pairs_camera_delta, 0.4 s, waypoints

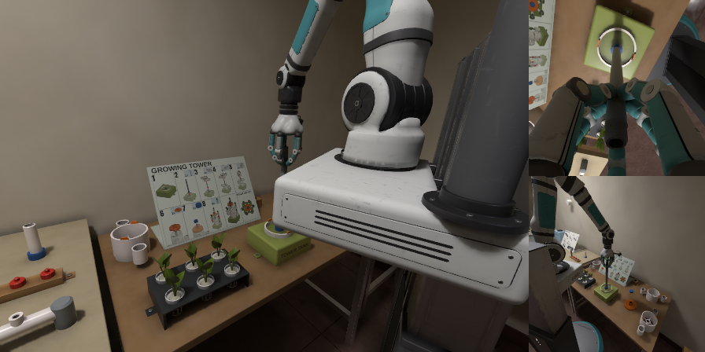R 68 -51 792, -5 95 30, 8 30 -95, 16, tips 0 -16 146, 14 -5 146, 9 12 147, -10 13 147, -16 -5 146. Base. Camera 1254, 5 -95 -30

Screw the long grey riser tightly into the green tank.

position x=+0 y=+0 z=+0 rotation rx=-2.1 ry=+40.3 rz=+12.6 grip=-16 thumb thumb_x=+0 thumb_y=+16 thumb_z=-9 index index_x=-21 index_y=+7 index_z=-14 middle middle_x=-14 middle_y=-19 middle_z=-15 ring ring_x=+15 ring_y=-20 ring_z=-16 little little_x=+22 little_y=+7 little_z=-15 | base forward=+0 left=+0 turn_left=+0.0
